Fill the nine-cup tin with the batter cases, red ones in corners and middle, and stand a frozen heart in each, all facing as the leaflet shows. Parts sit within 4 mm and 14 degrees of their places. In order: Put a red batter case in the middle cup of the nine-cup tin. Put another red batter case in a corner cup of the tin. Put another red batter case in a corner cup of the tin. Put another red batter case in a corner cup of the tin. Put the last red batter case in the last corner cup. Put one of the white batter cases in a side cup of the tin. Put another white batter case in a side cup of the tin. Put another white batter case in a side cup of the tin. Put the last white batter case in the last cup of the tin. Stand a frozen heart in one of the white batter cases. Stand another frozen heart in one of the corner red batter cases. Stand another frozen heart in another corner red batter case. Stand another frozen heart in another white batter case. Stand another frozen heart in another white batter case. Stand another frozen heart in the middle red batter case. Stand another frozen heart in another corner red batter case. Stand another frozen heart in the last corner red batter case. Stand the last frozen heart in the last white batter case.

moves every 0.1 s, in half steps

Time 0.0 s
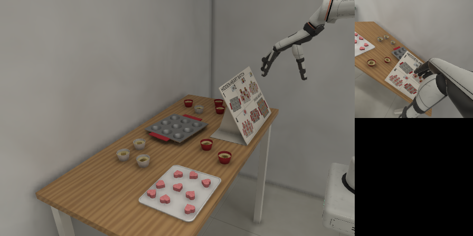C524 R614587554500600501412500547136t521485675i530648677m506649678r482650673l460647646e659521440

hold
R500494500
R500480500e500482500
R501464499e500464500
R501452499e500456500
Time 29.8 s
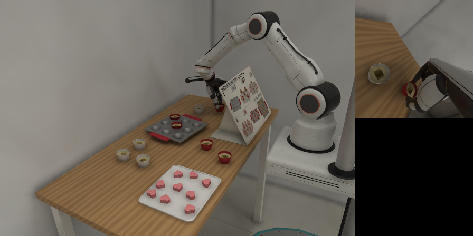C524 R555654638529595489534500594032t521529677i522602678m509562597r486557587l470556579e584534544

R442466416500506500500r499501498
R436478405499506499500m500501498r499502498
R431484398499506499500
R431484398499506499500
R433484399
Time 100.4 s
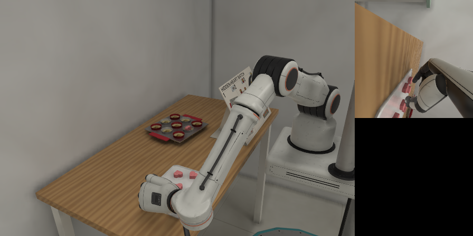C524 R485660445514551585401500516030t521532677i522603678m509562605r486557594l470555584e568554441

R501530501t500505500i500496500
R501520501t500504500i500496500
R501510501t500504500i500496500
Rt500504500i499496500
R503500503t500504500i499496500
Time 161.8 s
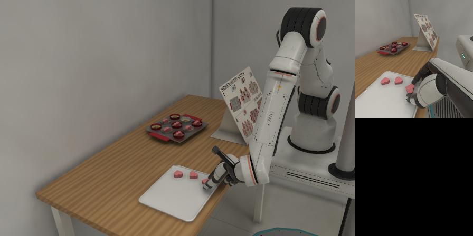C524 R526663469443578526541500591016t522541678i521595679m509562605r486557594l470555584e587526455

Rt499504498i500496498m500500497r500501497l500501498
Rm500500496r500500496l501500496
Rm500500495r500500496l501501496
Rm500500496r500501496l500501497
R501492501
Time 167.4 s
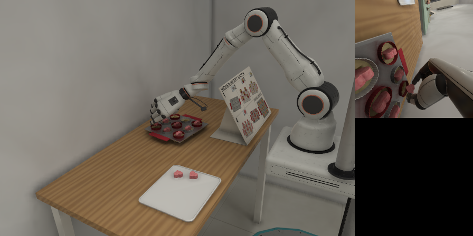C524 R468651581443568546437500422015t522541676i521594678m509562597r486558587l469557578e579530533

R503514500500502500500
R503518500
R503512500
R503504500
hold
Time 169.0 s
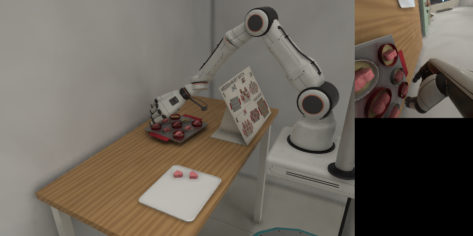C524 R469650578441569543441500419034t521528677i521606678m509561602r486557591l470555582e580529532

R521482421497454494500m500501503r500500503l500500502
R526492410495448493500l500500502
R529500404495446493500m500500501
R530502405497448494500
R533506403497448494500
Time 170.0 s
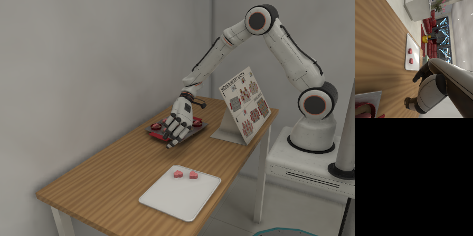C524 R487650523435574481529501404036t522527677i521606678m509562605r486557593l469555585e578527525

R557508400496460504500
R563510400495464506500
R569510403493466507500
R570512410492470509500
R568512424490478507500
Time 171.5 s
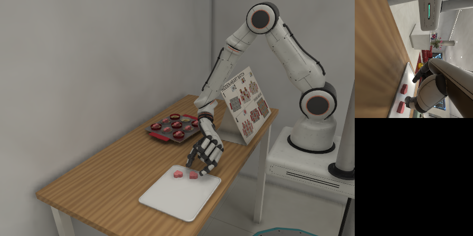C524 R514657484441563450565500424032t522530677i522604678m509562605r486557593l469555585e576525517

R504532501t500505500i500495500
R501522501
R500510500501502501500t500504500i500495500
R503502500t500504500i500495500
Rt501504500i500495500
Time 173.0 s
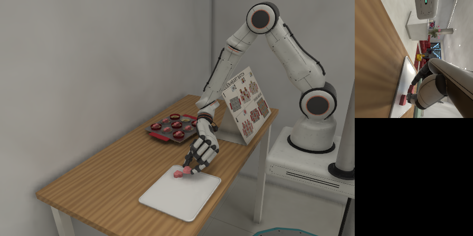C524 R507656485435564459548494413015t521541677i521593679m509562598r486558588l470557580e577525517

R431474515483554492500m500500498r500501498l500500498
R430476525481556494500
R433478531481554494500
R434480539480554495500
R435480546480556495500
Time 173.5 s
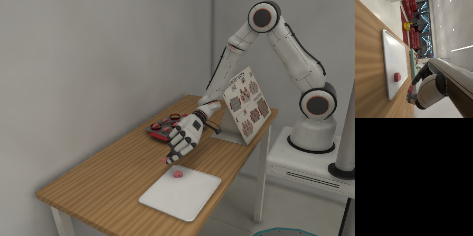C524 R489651493426565482503477403015t521541677i521593679m509562597r486559586l469557578e578524516

R441482555477554495500
R446482559476554497500
R450484566479554497500
R453482568477554498500
R459482574476554499500
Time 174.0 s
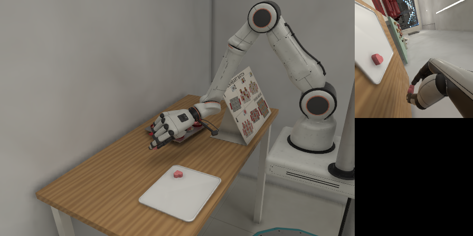C524 R472647512428569506452456424015t521541677i521593679m509562597r486559586l469557578e578524516

R463486578477554498500
R469486580477552501500
R475484583476552502500
R482486584476552502500
R486486585475552504500
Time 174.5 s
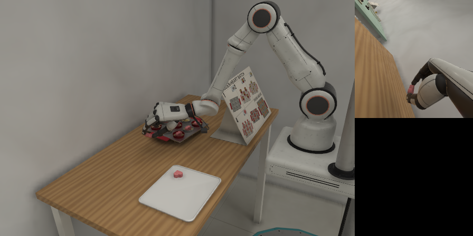C524 R465643535435573522425443468015t521541677i521593679m509562597r486559586l469557578e577524516

R492488585473552505500
R496488586473552505500
R502488586475552507500
R507490586473552508500
R513492583473552508500
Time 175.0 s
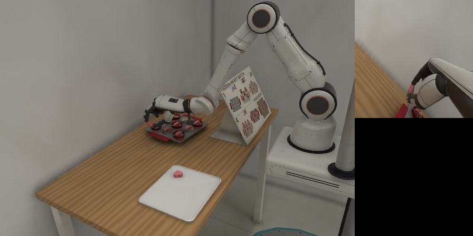C524 R465641559443577529425437521015t521541677i521593679m509562597r486559586l469557578e577524516

R516492580474552511500
R521492577472552512500
R525496575472550512500
R530496574474552514500
R531498570474552514500
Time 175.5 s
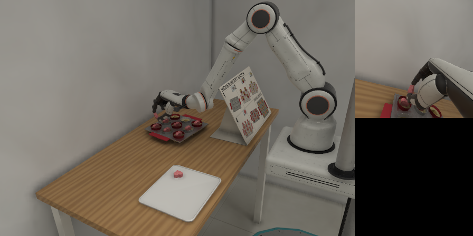C524 R471640580448579532455443568015t521541677i521593679m509562597r486559586l469557578e577524516

R532500565474552517500
R535500562474550517500
R536502558472550518500
R537504554472550518500
R539508550472550518500
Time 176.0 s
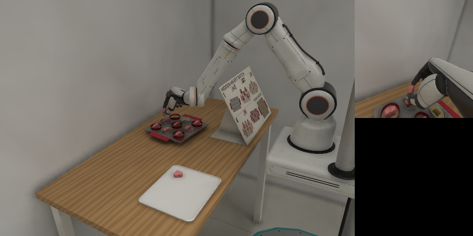C524 R481641596449579533501462592015t521541677i521593679m509562597r486559586l469557578e576525517

R539508550472552521500
R537508545472550521500
R537510542472550521500
R534510540474546519500
R531512534477540516500
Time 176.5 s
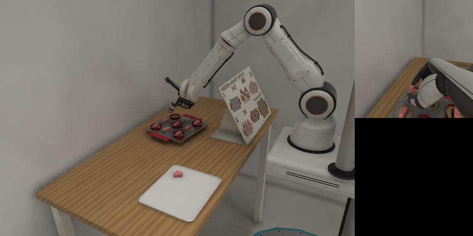C524 R490644607447577536547492588015t521541677i521593679m509562597r486559586l469557578e575527520

R524512527482530511500
R515512516490518505500
R509514508496508502500
R504516501
R503516500
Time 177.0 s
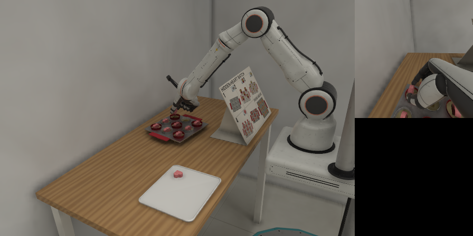C524 R492649611448578536558500582015t521541677i521593679m509562597r486559586l469557578e574529523

R503512500
R503506500
R501504499
hold
hold
hold
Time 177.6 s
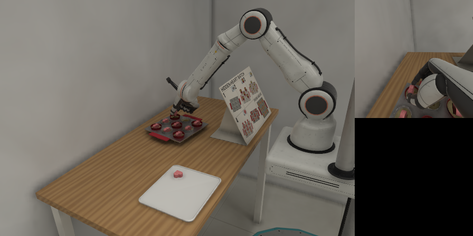C524 R492651611449578536557500582015t521541677i521593679m509562597r486559586l469557578e573530523

R501508501
R501516501
R503518500
R503512500
R503506500
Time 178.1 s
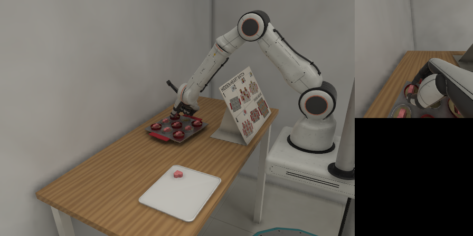C524 R492654611449578536557500582015t521541677i521592678m509562597r486559586l469557578e571532524

hold
hold
hold
Rt500503499
R503502500t500501500i500499500
Rt500499500i500501500
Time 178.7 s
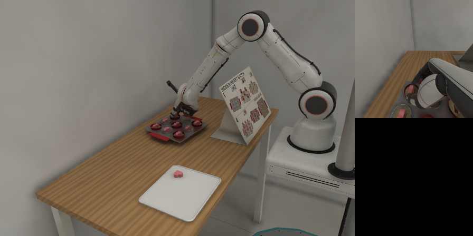C524 R492655611449578537557500582016t521540677i522592678m509562597r486559586l469557578e571532524

Ri500502500
Rt500499500i500503500
R503496500t500498500i499504500
R501484499t500495499i499508500m500500501r500500501l500500501
R501470496499498499500t500490499i499514500m500500503r500500503l500500502
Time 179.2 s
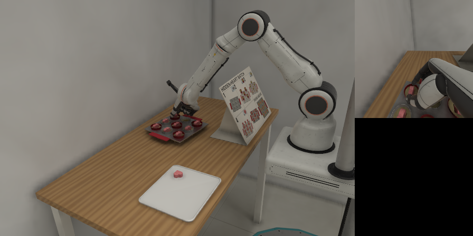C524 R492654611449578536558500582021t520536677i521596678m509562597r486559586l469557578e571531524

R500462470494484492500t501490500i500513500m500499505r500498504l500500502
R499462445489470482500i500506500m500499505r500498504l500500502
R499472428488462475500m500500505r500500503l500500502
R498482419486456471500r500500503l501500502
R498490414488454469500i500499500l501500502
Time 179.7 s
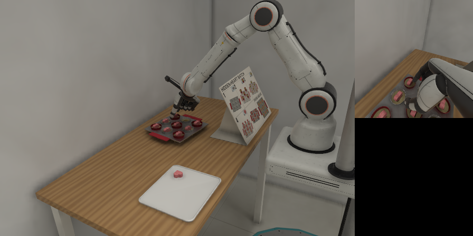C524 R492647595456589516533499594037t521526677i521607678m509561604r486557592l469557582e581522517

R497492412490452469500l501500502
R495494411495452468500r499500501l500499502
R495498411497452468500m500500501
R495500408499450466500
R497500407502450466500
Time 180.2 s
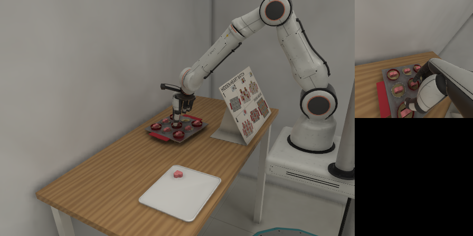C524 R492646569483599499489499599036t522526677i521607678m509561605r486557594l469556584e586517510

R496500404506450467500
R496504401509450467500
R496506401512450467500
R498506400514450470500
R500506400517452472500
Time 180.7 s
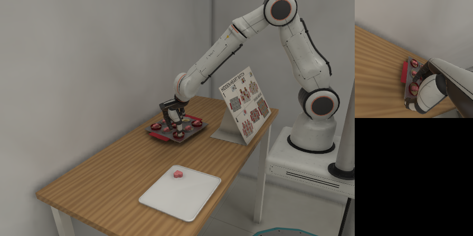C524 R493648543513599510444499583036t522526677i521607678m509561606r485557594l469556584e585516500

R502506398519450474500
R503508399522450474500
R506510402523452478500
R508512401526450481500
R510512401528450485500
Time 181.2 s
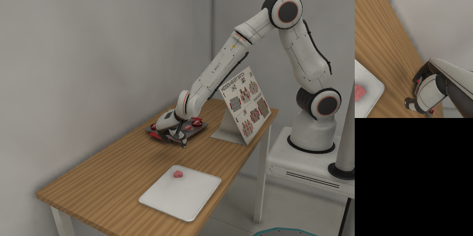C524 R494649517522588542412499548036t522526677i521607678m509561606r485557594l469556584e583517488

R512514402529452486500
R512514402531452490500
R515518405531452493500
R517518412531454496500
R516516424527460498500
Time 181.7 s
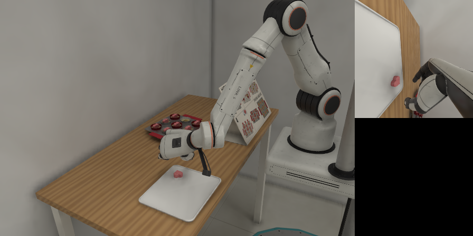C524 R496653492502568574400500504036t522526677i521607678m509561606r485557594l469556584e582521473

R513514436521466501500
R510510457513476501500
R506506476507486501500
R503504491503494500500
R501502499500498500500
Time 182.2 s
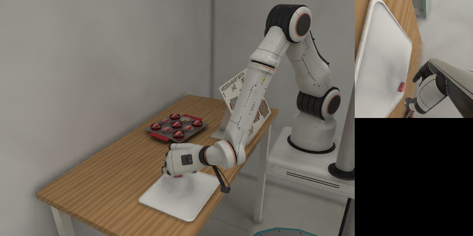C524 R497654481486557581401500483036t522526677i521607678m509561606r485557594l469556584e581524465

hold
hold
hold
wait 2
R502498504
hold
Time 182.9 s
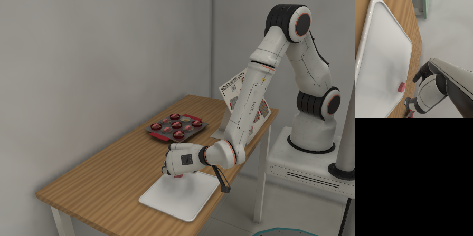C524 R497655481486557581401500483036t522526677i521607678m509561606r485557594l469556584e581524466

hold
hold
R503516500500502500500t500506500i500495500
R503534500
R501538501t500506500i500495500
R501530501t500505500i500495500
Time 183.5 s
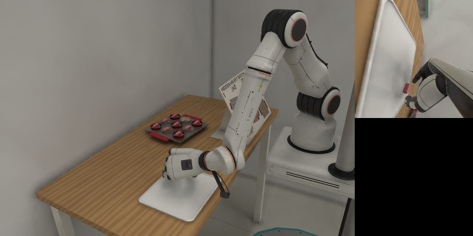C524 R497661481487557581401500484028t522532677i521602678m509561606r485557594l469556584e578527463

R503520503t500504500i500495500
R501510501t500505500i500495500
R501502501t500505500i500494500
Rt500505500i500494500
Rt500505500i500494500
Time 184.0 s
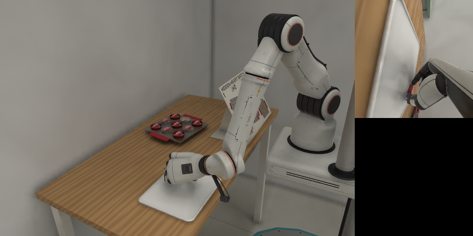C524 R497664482487557581401500484018t522539677i522595678m509561606r485557594l469556584e576529462

Rt500501499i500498499
Rt500504499i500496499m500500498r500501498l501500499
Rm500500496r500500496l501500497
R501496501t500505499i500496499m500499495r500500496l501501496
R501484501500502500500m500500495r500500496l501501496
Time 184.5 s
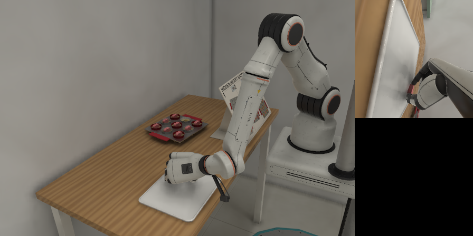C524 R497663482487557581401500484016t522540677i522593678m509561602r486557590l470556581e576529462

R502470504497504500500
R501458525490516499500t500504499m500501497r500501497l500500498
R498454552482532499500
R494456571473544500500
R496462578470550503500
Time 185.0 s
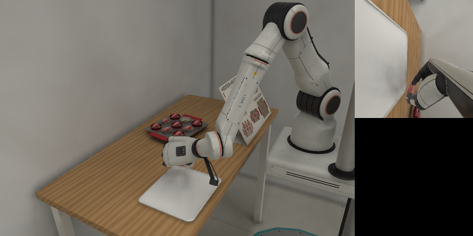C524 R497654491504568574400500505016t522540677i521593678m509562598r486558587l469557578e581522472

R499468584470552505500
R500472588471550508500
R502476589471550511500
R503476588474550514500
R505478589477550516500
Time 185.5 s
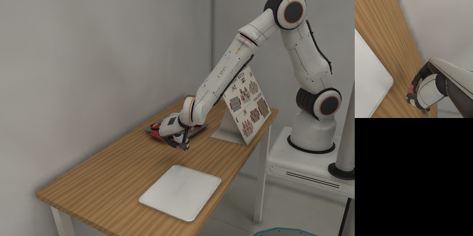C524 R498648513526587543414500551016t522540677i521593678m510562597r486558586l469557578e585517486

R506482590477550519500
R509482590477550522500
R512484590480550525500
R513484591484550526500
R515486590485548527500
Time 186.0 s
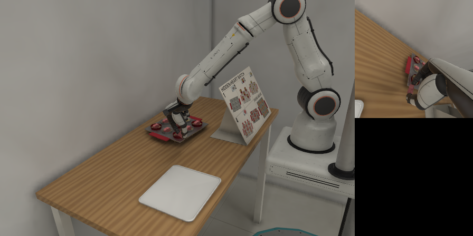C524 R500644536518598510448501585016t522540677i521593678m510562597r486558586l469557578e589514497

R516488589488548530500
R519490588491550530500
R519492586496548531500
R519496583498548531500
R519496583501548531500
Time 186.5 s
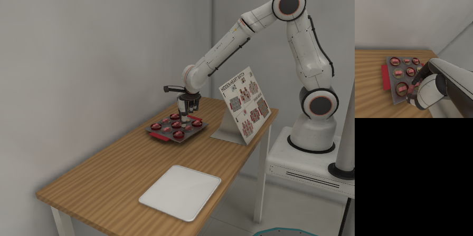C524 R502642559490600498492501600016t522540677i521593678m510562597r486558586l469557578e593513504

R519498583504548531500
R517502581507546531500
R517504579510546531500
R516506577512546531500
R516508574514546529500
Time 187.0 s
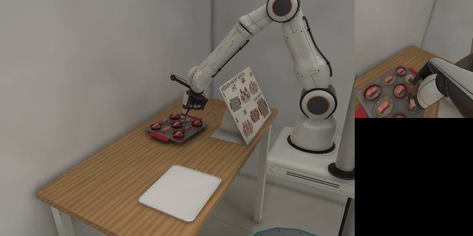C524 R505643582463592513536501593016t521540677i521593678m510562597r486558586l469557578e590515510

R514512570515542525500
R512514563515538519500
R507514545512528514500
R504514528510518510500
R503514511
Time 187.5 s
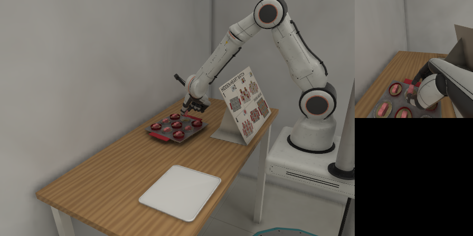C524 R507646599455582535562501579016t521540677i521593678m510562597r486558586l469557578e582521516

R503516503503502500500
R503516500
R501514499
R501508499
hold
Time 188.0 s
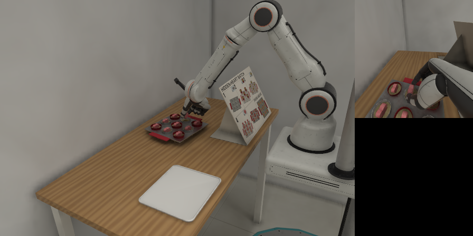C524 R507650599455582536563500578016t521540677i521593678m510562597r486558586l469557578e579523517

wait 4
R503500497
hold
hold
hold
R504506498
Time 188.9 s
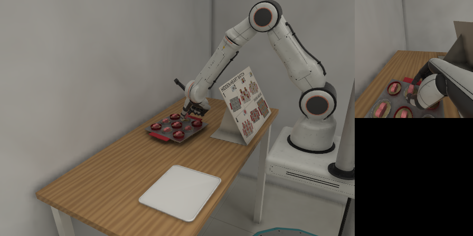C524 R507651599455582536563500578016t521540677i521593678m510562597r486558586l469557578e579523517

R504514498
R503516500
R501510499
R501504499
hold
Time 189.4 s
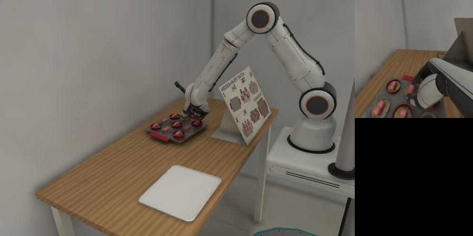C524 R507654598455582536563500578016t521540677i521593678m510562597r486558586l469557578e577525518

R503498500
hold
Rt500503499i500497499
R503500500t500501500i500499500
Rt500499500i500501500
R503500500t500499500i500502500
Rt500498500i500502500
Rt500498500i500503500
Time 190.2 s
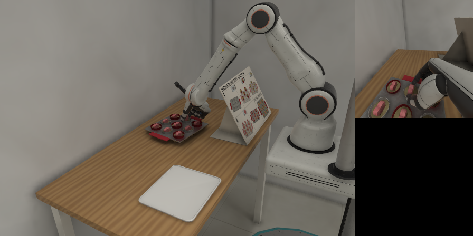C524 R507654599455582536563500578019t521538677i522594678m510562597r486558586l469557578e577525518

R501496499t500495500i500506500m500500501r500500501l500500501
R501484499t500490500i499513500m500500503r500500503l500500502
R500468500t500486500i499516500r500501504l501498504
R496440504t500488500i500511500m499500506r500500503l501498504
R490414507500502500500r500500503l501499503
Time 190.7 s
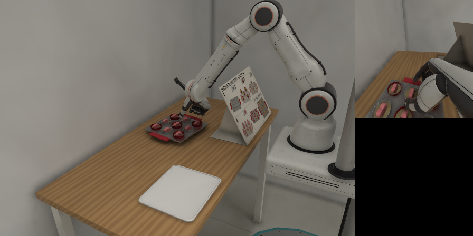C524 R507647599455582536563500578042t521523677i521611678m509562602r486558590l470555582e581522516

R482396511r500500503l501500502
R478392512m500500501r500500502
R481404512m500500501
R486418509r500499501
R492442506500498500500l500500501
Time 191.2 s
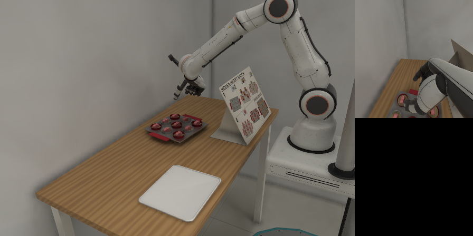C524 R502623601456582536563500577045t521521677i521612678m509562605r486558593l470555584e590515512

R496464504
R499484504
R499492501
hold
hold
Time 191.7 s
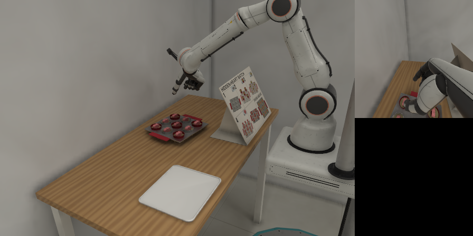C524 R501616602456582536563500578045t521521677i521612678m509562605r486557594l470555585e592515511

hold
hold
hold
hold
hold
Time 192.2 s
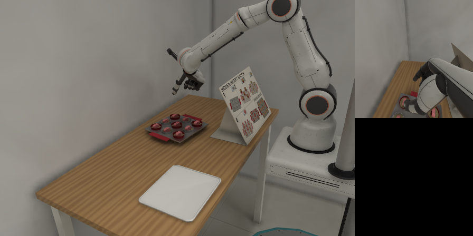C524 R501617602456582536563500578045t521521677i521612678m509562605r486557594l470555585e592515511

hold
hold
hold
hold
hold
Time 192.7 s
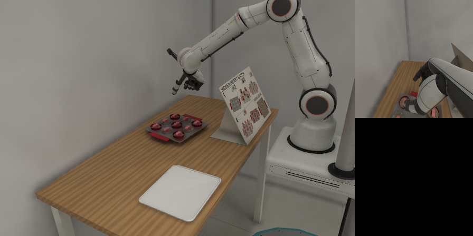C524 R501617602456582536563500578045t521521677i521612678m509562605r486557594l470555585e592515511

done
